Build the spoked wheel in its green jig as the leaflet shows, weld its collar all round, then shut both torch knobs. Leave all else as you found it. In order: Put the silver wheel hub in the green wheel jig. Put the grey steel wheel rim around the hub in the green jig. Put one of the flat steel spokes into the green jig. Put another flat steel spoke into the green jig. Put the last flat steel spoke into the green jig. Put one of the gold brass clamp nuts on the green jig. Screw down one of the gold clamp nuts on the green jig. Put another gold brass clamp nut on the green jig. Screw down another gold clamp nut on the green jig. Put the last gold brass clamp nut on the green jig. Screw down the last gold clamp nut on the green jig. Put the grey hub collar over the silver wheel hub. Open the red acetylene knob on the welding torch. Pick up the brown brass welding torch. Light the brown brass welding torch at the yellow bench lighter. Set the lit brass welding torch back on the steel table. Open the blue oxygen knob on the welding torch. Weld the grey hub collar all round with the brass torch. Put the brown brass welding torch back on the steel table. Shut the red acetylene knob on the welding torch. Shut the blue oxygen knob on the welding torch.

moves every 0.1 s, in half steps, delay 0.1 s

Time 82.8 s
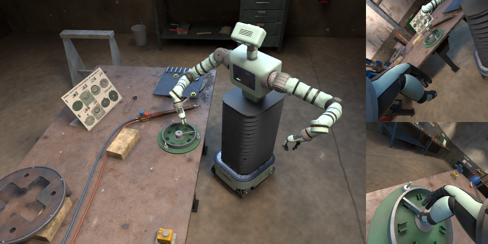C543 R480819599513599501508500400019t513524604i518555605m504555605e492788693 L625785495500600500598500479019t513476604i518444606m503445605e691756543

R441496593501528498500
R441498593503528499500
R441498593503530499500
R443498594503530499500e521482565
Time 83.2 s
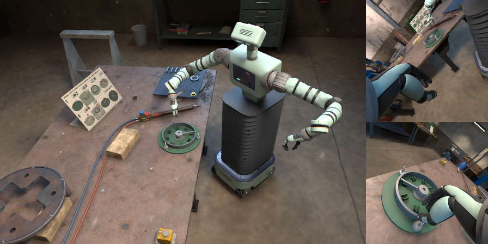C543 R467818620514599499485501401020t513523604i518555605m503556605e495784711 L625785495500600500598500479019t513476604i518444606m503445605e691756543

R445498595503528499500e523484559
R448498598503528502500e526478558
R456498601503530502500e528476558
R468498604504530501500
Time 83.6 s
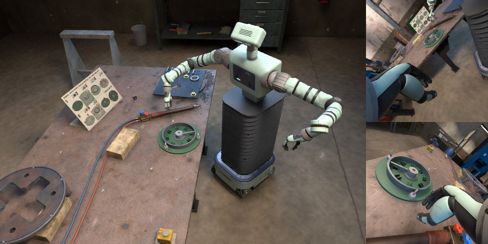C543 R455818641513599497463502407020t513523604i518555605m503556605e501779724 L624785495500600500598500479019t513476604i518444606m503445605e691755543

R481500606504530501500
R492498608502530501500
R501498609502528501500
R508498609504528501500e563480557
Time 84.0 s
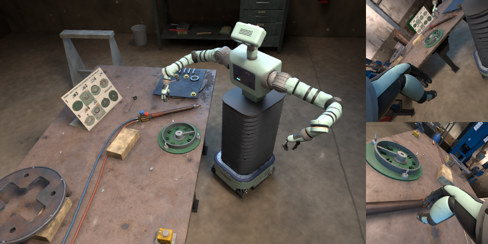C543 R452818668512599496441503419020t513523604i518555605m503556605e512772739 L625785495500600500598500479019t513476604i518444606m503445605e691756543

R511500609504530501500
R511500609504530501500
R509500608504530501500
R510500610504530501500
